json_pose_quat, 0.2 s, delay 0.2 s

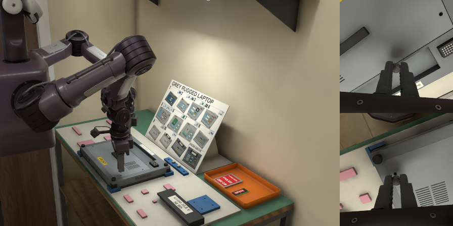R 357 -73 862, 0 0 -100, 19 98 0, 11. L 456 116 865, 1 0 -100, 58 82 1, 11. Base. Camera -70 -1274 1564, 43 83 -36, 89 -46 1
{"right": {"position": [0.357, -0.073, 0.862], "rotation": [0.001, 0.096, 0.995, 0.001], "gripper": 0.011}, "left": {"position": [0.456, 0.116, 0.865], "rotation": [0.004, 0.303, 0.953, 0.003], "gripper": 0.011}, "base": [0.000, 0.000, 0.000]}

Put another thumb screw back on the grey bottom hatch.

{"right": {"position": [0.357, -0.073, 0.863], "rotation": [0.001, 0.096, 0.995, 0.000], "gripper": 0.000}, "left": {"position": [0.389, 0.166, 0.863], "rotation": [0.001, 0.155, 0.988, 0.000], "gripper": 0.000}}
